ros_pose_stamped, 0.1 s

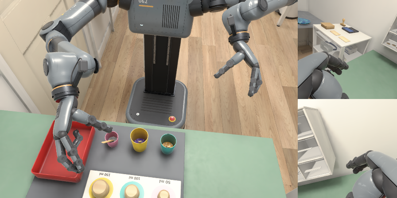R 762 -74 249, 29 74 -61, 95 -32 6, 96, tips 17 -13 122, 29 106 123, 6 107 125, -13 40 67. L 451 292 206, 66 -36 -66, -43 -90 7, 96, tips 17 13 122, 29 -106 123, 6 -107 125, -18 -107 121. Camera 976 98 752, -60 -10 -79, -17 99 0
right_pose: {position: {x: 0.7615, y: -0.0741, z: 0.2492}, orientation: {x: -0.720, y: -0.537, z: -0.372, w: 0.233}}
right_gripper: {position: 0.0960}
right_thumb: {thumb_x: 0.0168, thumb_y: -0.0129, thumb_z: 0.1219}
right_index: {index_x: 0.0291, index_y: 0.1060, index_z: 0.1235}
right_middle: {middle_x: 0.0056, middle_y: 0.1071, middle_z: 0.1246}
right_ring: {ring_x: -0.0131, ring_y: 0.0398, ring_z: 0.0668}
left_pose: {position: {x: 0.4511, y: 0.2918, z: 0.2057}, orientation: {x: 0.893, y: -0.186, z: 0.392, w: 0.122}}
left_gripper: {position: 0.0960}
left_thumb: {thumb_x: 0.0169, thumb_y: 0.0126, thumb_z: 0.1220}
left_index: {index_x: 0.0291, index_y: -0.1060, index_z: 0.1235}
left_middle: {middle_x: 0.0056, middle_y: -0.1069, middle_z: 0.1246}
left_ring: {ring_x: -0.0180, ring_y: -0.1070, ring_z: 0.1210}

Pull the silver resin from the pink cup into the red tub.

right_pose: {position: {x: 0.7482, y: -0.0487, z: 0.2221}, orientation: {x: -0.758, y: -0.474, z: -0.307, w: 0.326}}
right_thumb: {thumb_x: 0.0168, thumb_y: -0.0127, thumb_z: 0.1219}
right_index: {index_x: 0.0291, index_y: 0.1059, index_z: 0.1235}
right_middle: {middle_x: 0.0056, middle_y: 0.1070, middle_z: 0.1246}
right_ring: {ring_x: -0.0129, ring_y: 0.0398, ring_z: 0.0667}
left_pose: {position: {x: 0.4509, y: 0.2918, z: 0.2059}, orientation: {x: 0.892, y: -0.186, z: 0.393, w: 0.122}}
